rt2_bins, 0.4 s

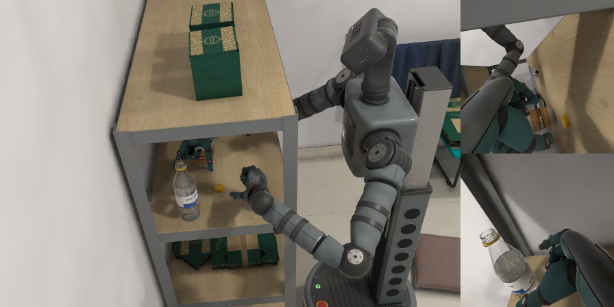R 579 16 138, 18 82 -54, 98 -18 6, 64, tips 15 -7 125, 15 100 125, 6 44 74, -10 40 66, -21 39 59. L 444 57 74, 64 -55 -53, 63 77 -3, 35, tips 15 -13 124, 15 -81 126, 6 -44 74, -10 -40 66, -21 -39 60. Camera 439 1040 1030, 2 -77 -64, -100 5 -8

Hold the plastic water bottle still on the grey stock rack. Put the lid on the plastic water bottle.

0 133 130 134 150 133 116 85 128 128 128 128 128 128 128 128 128 128 128 128 128 128 128 128 128 128 128 128 128 161 128 128 128 128 128 128 128 128 128 128 128 128 128 128 128
